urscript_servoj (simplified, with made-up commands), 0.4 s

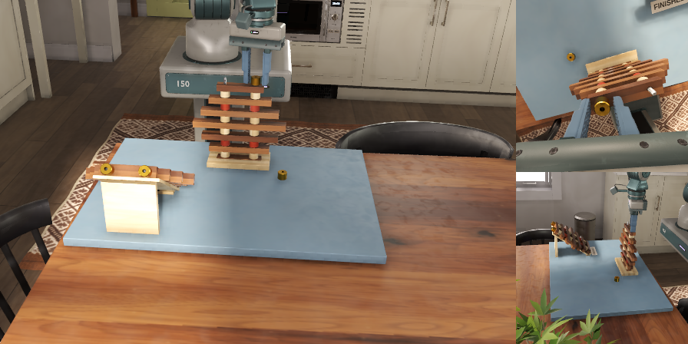R joints -9 12 13 127 -5 41 -142, 424 134 989, 0 0 -100, -22 -98 0, 31. Torso joints 536. Camera 1604 166 1402, -88 -2 -48, -3 100 3
servoj([-0.1613, 0.2075, 0.2256, 2.2105, -0.0820, 0.7183, -2.4767])
rq_move(184)
set_torso([0.536])

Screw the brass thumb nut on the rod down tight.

servoj([-0.1665, 0.2072, 0.2176, 2.2108, -0.0759, 0.7164, -2.4337])
rq_move(255)
